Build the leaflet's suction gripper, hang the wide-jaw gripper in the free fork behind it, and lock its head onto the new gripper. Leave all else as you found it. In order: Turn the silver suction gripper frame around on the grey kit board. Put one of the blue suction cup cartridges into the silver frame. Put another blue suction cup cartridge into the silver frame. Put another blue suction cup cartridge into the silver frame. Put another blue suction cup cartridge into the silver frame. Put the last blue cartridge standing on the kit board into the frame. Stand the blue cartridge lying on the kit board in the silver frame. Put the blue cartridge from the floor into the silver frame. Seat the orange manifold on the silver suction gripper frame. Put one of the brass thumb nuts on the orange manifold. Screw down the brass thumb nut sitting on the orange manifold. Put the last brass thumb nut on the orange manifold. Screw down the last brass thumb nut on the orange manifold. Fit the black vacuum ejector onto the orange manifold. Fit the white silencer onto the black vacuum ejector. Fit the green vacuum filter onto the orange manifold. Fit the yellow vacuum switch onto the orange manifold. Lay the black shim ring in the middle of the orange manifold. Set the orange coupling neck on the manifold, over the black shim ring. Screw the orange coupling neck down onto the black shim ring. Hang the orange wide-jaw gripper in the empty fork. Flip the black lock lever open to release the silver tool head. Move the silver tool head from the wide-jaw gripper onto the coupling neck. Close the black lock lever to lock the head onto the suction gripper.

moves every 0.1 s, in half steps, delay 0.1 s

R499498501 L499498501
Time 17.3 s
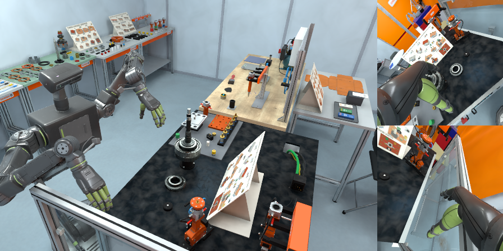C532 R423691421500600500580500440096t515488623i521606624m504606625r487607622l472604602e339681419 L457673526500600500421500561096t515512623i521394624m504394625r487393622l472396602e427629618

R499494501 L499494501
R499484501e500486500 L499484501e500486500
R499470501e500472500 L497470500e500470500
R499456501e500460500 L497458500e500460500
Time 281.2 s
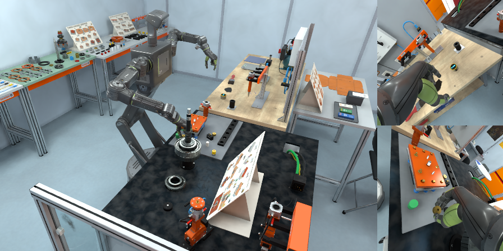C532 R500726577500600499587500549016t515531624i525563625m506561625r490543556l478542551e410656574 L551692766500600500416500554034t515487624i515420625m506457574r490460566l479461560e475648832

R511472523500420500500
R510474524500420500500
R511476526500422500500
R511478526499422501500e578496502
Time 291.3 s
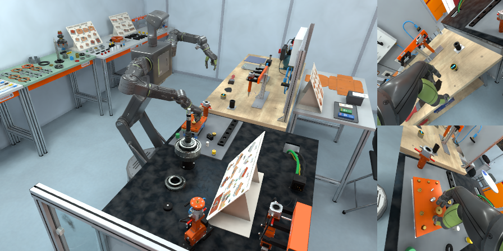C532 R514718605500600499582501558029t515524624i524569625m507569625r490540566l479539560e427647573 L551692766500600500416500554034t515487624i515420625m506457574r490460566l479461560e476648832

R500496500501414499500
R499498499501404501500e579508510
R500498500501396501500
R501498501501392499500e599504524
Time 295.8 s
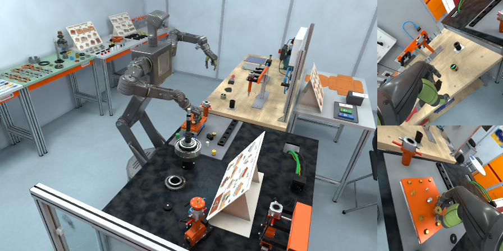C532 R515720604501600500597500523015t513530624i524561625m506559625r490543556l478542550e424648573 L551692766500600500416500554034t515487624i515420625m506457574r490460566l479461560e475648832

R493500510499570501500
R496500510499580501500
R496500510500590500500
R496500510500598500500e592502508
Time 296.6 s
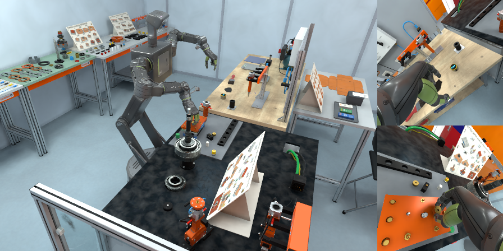C532 R514720604501600500549500413015t514530624i524562625m506559626r490543556l478542550e447652575 L551692766500600500416500554034t515487624i515420625m506457574r490460566l479461560e476648832

R503498509497606500500e590494541 Le500502500
R501498507500604500500e581460544 Le500502500
R503496506500594500500t504513496i498491497m500492496e565446540
R504496504500558500500t501504499i499497499m500498499 Le501494499
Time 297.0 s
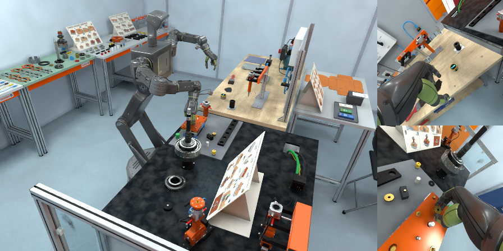C532 R514720605500600500482500402015t515530624i524562625m506559626r490543556l478542550e466650583 L551692766500600500416500554034t515487624i515420625m506457574r490460566l479461560e476649832

R503494503500522500500t499499500i500501500m500501500
R501490501500504500500t500496500i500503500m500503500e504484504
R501486501500490500500t500494500i500504500m500505500e503472506
R501488501500448500500t500494500i500505500m500508499r500500503l500499501e485462496
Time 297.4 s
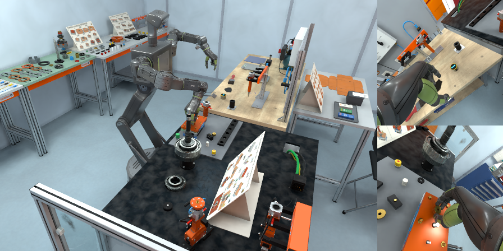C532 R514720605500600500448500415020t515529624i524565626m506562626r490543556l478542550e471646586 L551692766500600500416500554034t515487624i515420625m506457574r490460566l479461560e475648832

R497494500500408500500t500498501i500503500m500507499r500498506l501498505e461476480 Le501496501
R494498500500392500500i500501500m500505499r500496505l500498504
R494498500501390499500i500499500m501500500r500498505l501499506
R496500499503388500500m500498500r500499504
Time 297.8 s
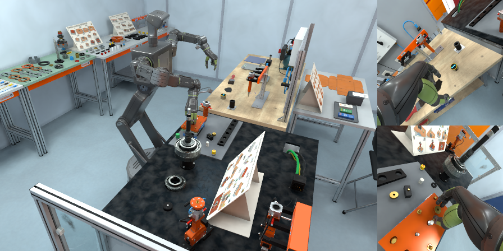C532 R515718606500600500491500400031t515524624i524570626m506570625r490542560l478540554e464640583 L551692767500600500416500554034t515487624i515420625m506457574r490460566l479461560e475648832

R496500499503388500500r500501503l501500504e385522456
R496500499500388500500m500499500r500500502l500500502
R496500499499392499500
R497498500501402499500
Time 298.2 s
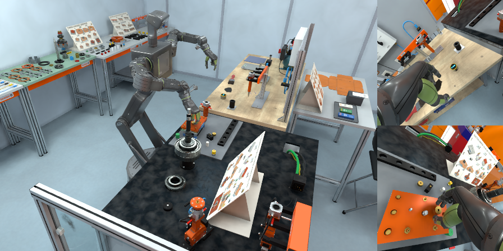C532 R514719606499600500575501433029t515525625i524569626m506569625r490540565l479539559e441643574 L551692766500600500416500554034t515487624i515420625m506457574r490460566l479461560e475648832

R497498497503412500500
R497500497503420500500e451496498
R500498497503432497500
R500498497501442499500
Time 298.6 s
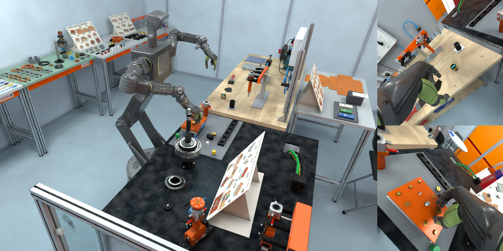C532 R514719606499600499600501495029t515525625i524569626m506569625r490540566l478539559e426644573 L551692766500600500416500554034t515487624i515420625m506457574r490460566l479461560e475648832

R500498497501444499500
R501498499501442499500e501512499
R500498497500440500500e509528497
R497500500500440500500e514534497
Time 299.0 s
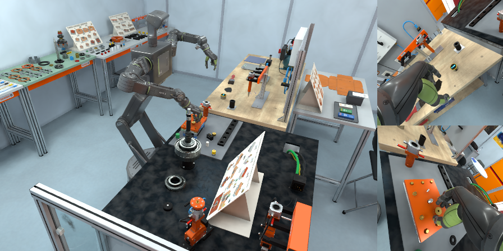C532 R514718605500600500593500537029t515525625i524569626m506569625r490540566l478539559e425644573 L551692767500600500416500554034t515487624i515420625m506457574r490460566l479461560e475648832

R497498500501438499500e517532497
R499500499500424500500e537538498
R500498500500406500500
R501498501503394500500
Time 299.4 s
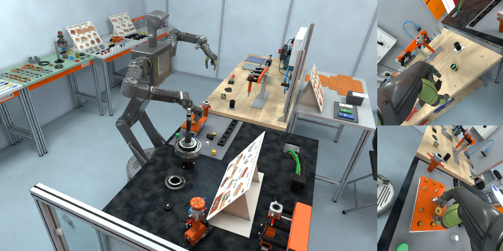C532 R514718605500600499564501577029t515525625i524569626m506569625r490540566l478539559e429652572 L551692766500600500416500554034t515487624i515420625m506457574r490460566l479461560e475648832

R503496500503388500500
R500498500500388500500e602502524
R500498500500390500500t500502500i500498500m500498500
R499502499499420501500t501506499
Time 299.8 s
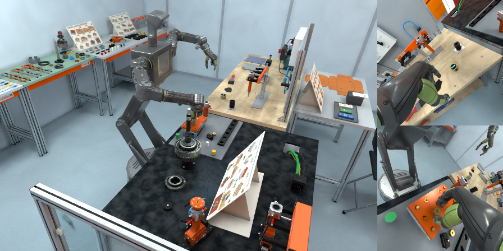C532 R515718605501600501499499600029t515525625i524569626m506569625r490540566l478539559e449655575 L551692766500600500416500554034t515487624i515420625m506457574r490460566l479461560e475648832

R497510500497464500500t500502500
R496510499i500494500m500495500
R494504497499498501500m500495500
Ri500494500m500495500
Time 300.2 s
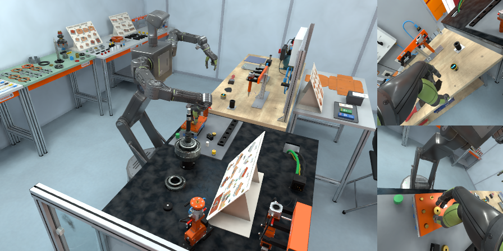C532 R515720605501600500455500589024t515526625i524566626m506566625r490540566l478539559e457656579 L551692767500600500416500554034t515487624i515420625m506457574r490460566l479461560e475648832

Ri500494500m500495500
Ri500494500m500495500
Rt501504499i499498499m500499499
R499500499t501512497i498495498m500497498r500500499l500500499
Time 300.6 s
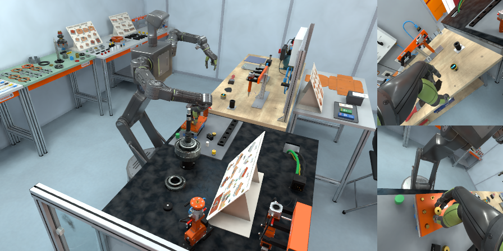C532 R515720605500600500454500589019t514526625i525560626m507561626r490540566l478539559e458656579 L551692767500600500416500554034t515487624i515420625m506457574r490460566l479461560e475648832

R499500499499530499500t502520494i498491496m499493496r500500497l501500497
R497500500499572499500t502523493i498488496m499490496e441494477
R496498499500598497500t503521493m499491496r500500497l501501497
R494498500501606499500t503516496i498491497m500494498r500500497
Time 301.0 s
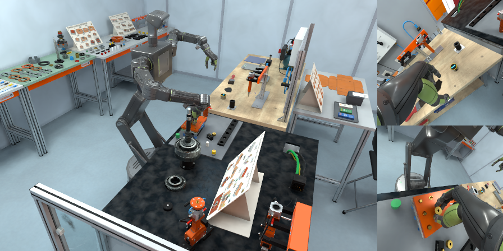C532 R515720605500600499478501597016t514529624i524560626m506560625r490540563l479539557e452655577 L551692766500600500416500554034t515487624i515420625m506457574r490460566l479461560e475648832

R496500501500606500500t504518495i498490497m500493497l500500498e408488480
R496500501500604500500t505520494i497490496m500491496r500500497l500500498
R496500501499594499500t505522493i497489496l500500498
R496500501499582499500t506522493r500501497l500501498e446484499
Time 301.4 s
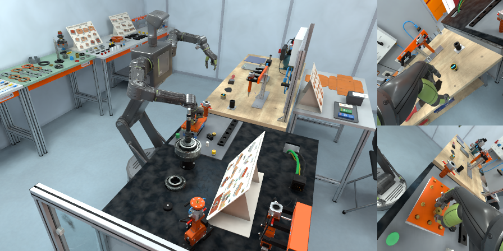C532 R515720605500600499544501590016t513529624i525559626m506560625r490540561l479540555e433653573 L551692766500600500416500554034t515487624i515420625m506457574r490460566l479461560e475648832

R493500501500574500500l500501498
R493500501500568500500r500501498
R494500503500564500500
R493500504499564501500
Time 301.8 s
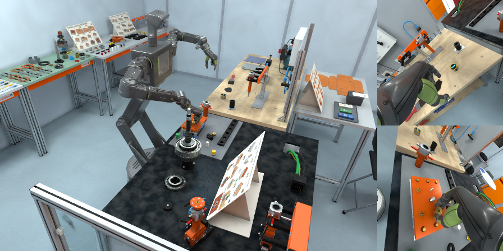C532 R515720605500600500590500544016t513529624i524559626m506561625r490541557l478541552e424651572 L551692766500600500416500554034t515487624i515420625m506457574r490460566l479461560e475647832

R493500504499566501500m499490495r500501499l500501499
R494500503499570501500
R496500504497574500500
R496500504497584500500t507519494i498487495m500488495r499502499
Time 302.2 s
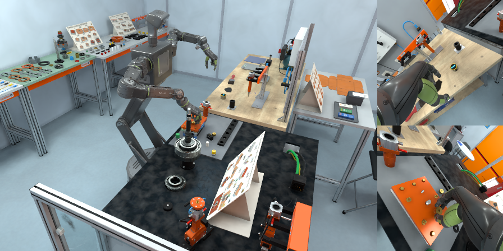C532 R515720605500600500600500496015t513531624i524560626m505562625r490542556l478542551e424652572 L551692766500600500416500554034t515487624i515420625m506457574r490460566l479461560e475647832

R496500504497596500500
R496500504499604501500
R497498506499606501500e609510517
R497498506499606501500
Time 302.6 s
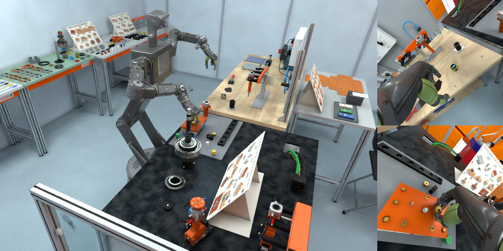C532 R515720605501600501575500434015t515531624i525560626m505562625r490543555l478542551e437654573 L551692766500600500416500554034t515487624i515420625m506457574r490460566l479461560e475647832

R499498504497604500500
R497498506499604501500e598496538
R498498507499604501500e594464542 Le499504501
R500496506497604503500t502518494i496485494e583448545 Le499502501
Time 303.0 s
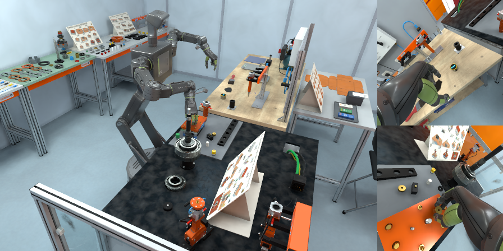C532 R515720605502600501507501400015t516531624i525561626m505561625r490543555l478542551e458656579 L551692766500600500416500554034t515487624i515420625m506457574r490460566l479461560e475648832

R499496504500604503500m500490496e569440545
R500496503499580501500t501508498i498493498m500495498e549454536
R500496503499540501500t501500500i501500500m500501500
R499492504t500498500i501502500m500502500
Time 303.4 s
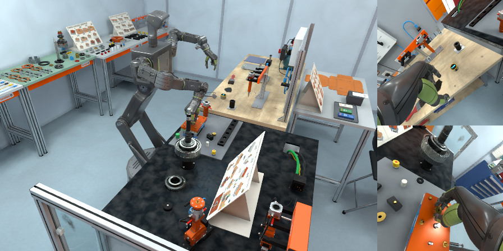C532 R515720605501600499440500420015t516531624i525561626m505561625r490543555l478542551e472645587 L551692766500600500416500554034t515487624i515420625m506457574r490460566l479461560e475647832

R499486504t501496500i500504500m500504500e500482503
R499486501500472500500t500493500i500508499m500506500r500498502l500499502e493474498
R499492499501428501500t499496500i499506499m501506500r500499504l500499503e476474487
R497496497501400501500i498504499m501503500r500498507l501498506e462480478
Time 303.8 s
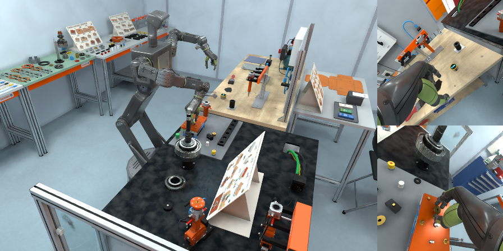C532 R515719606501600499443500418025t516526624i526567626m505566625r490543556l478542551e472642588 L551692767500600500416500554034t515487624i515420625m506457574r490460566l479461560e475647832

R496498499500392500500i498500500m501500500l501499503
R496498499501390499500i499498500r500500504l500500502
R494500500503390500500r500500502l500500502e411508458
R494500500500390500500r500500502e395522455 Le499506499
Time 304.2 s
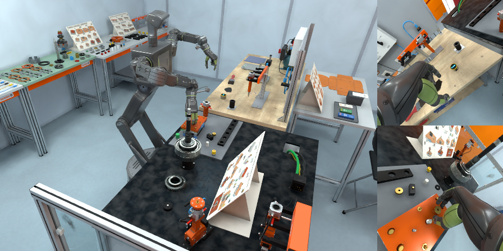C532 R515718606500600500507500400030t515525624i524570625m506569625r490541562l478540556e461639582 L551692767500600500416500554034t515487624i515420625m506457574r490460566l479461560e475647832

R496500499500390500500r500500502e379536459
R496500499501394499500r500500502l501500501
R497498497501398499500
R497500497501406499500r500499501l500500501
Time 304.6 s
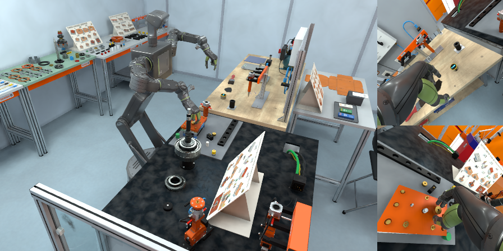C532 R514718606499600500578500437029t515525624i524569625m506569625r490541565l478540558e437644574 L551692767500600500416500554034t515487624i515420625m506457574r490460566l479461560e475647832

R500500497503422500500l500499501
R500498497503432500500
R500498497501436499500
R500498497501440499500
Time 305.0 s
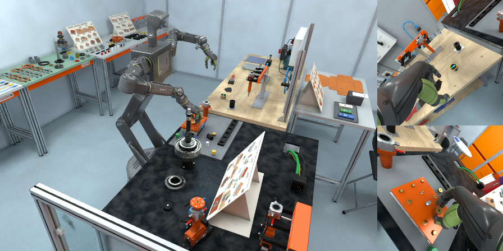C532 R514718606499600499600501503029t515525624i524569625m506569625r490540566l478539559e425645573 L551692766500600500416500554034t515487624i515420625m506457574r490460566l479461560e475647832

R500498497501444499500
R500498497500444500500e507518499
R499498499500440500500e511532497
R497500500501430501500e523536497
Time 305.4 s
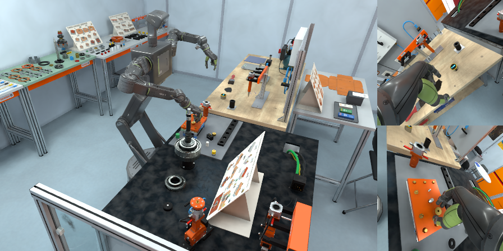C532 R514718605500600499590500544029t515525624i524569625m506569625r490540566l478539559e425646573 L551692766500600500416500554034t515487624i515420625m506457574r490460566l479461560e475648832

R500498500501422499500e537538498
R500498500501412499500
R500498500500402500500
R500498500500394500500
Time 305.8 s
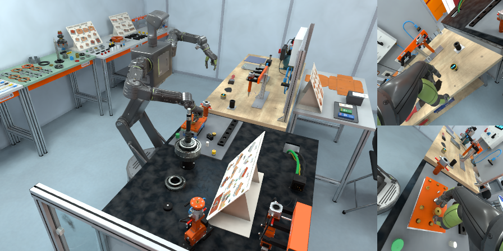C532 R514718605500600500552500586029t515525624i524569625m506569625r490540566l478539559e432653573 L551692766500600500416500554034t515487624i515420625m506457574r490460566l479461560e475648832

R500498500500390500500
R500500500500410500500t500502500i500499500m500499500
R500508500499452501500t500508498i499496499m500495498r500500498l501500499e545500515
R496512499499484501500t500504500i500495500m500495500r501500500l501500500e517498506
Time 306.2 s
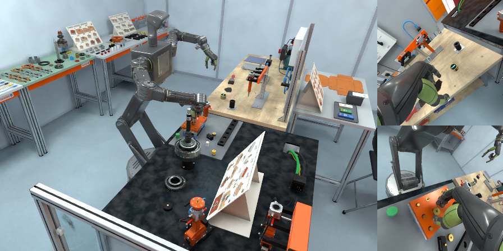C532 R515718605501600500486500599029t515525624i524569625m506569625r490540566l478539559e450656576 L551692766500600500416500554034t515487624i515420625m506457574r490460566l479461560e475648832

R496506499t500498500m500496500
Ri500497501m500497501r500500501l500500501
Ri500495500m500496500
Ri500495500m500495500
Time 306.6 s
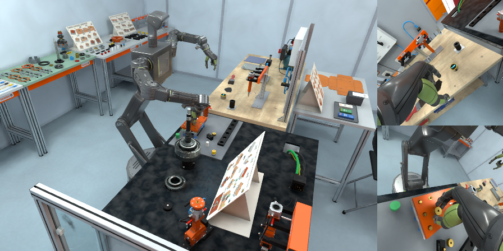C532 R514720605500600500473500596023t515525624i524564626m506563625r491540566l479539559e453656577 L551692766500600500416500554034t515487624i515420625m506457574r490460566l479461560e475648832

Ri500494500m500495500
Rt500503500i500498499m500499499
Rt501511498i499495498m499496498r500500498l500500498
R497500497500520500500t502518495i498492496m499493496r500500497l501500497
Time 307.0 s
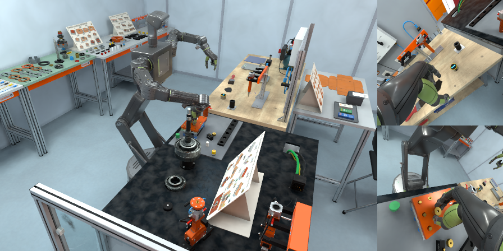C532 R515720605500600500473500596019t515525624i524559626m507560626r490540566l479539560e453656577 L551692767500600500416500554034t515487624i515420625m506457574r490460566l479461560e475648832

R497500497500562500500t502520494i498490496m499491495r500500497
R497500500499596499500t502520494i498489496m499490495r500500497l501501497e413490476
R497500500499610499500m500491496r500500497
R494498500500606500500m500490496r500500497l500500498
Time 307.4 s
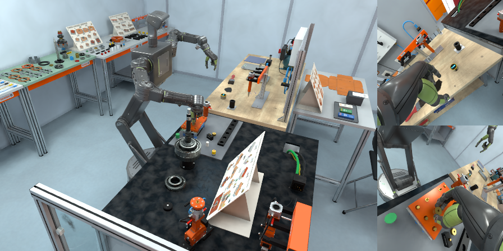C532 R515720605500600500513500599016t514528624i524559625m506559624r490540563l479539556e443655574 L551692766500600500416500554034t515487624i515420625m506457574r490460566l479461560e476648832

R494500500500594500500r500500497l500500498e425486492
R494500500500584500500
R494500500500576500500t505519494r500501497l500501498
R493500501500570500500
